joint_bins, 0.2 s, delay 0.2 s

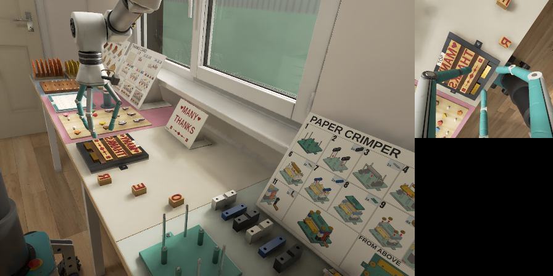R joints 85 34 -117 117 -109 65 88, 334 -79 128, 0 0 -100, -100 0 0, 62, tips 0 -37 199, 32 19 199, -32 18 199. Torso joints 482. Base. Camera 140 -860 495, 56 70 -44, 80 -59 9

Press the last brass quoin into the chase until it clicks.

130 130 129 130 130 130 126 156 128 124 128 132 130 128 124 130 128 128 128 128 128
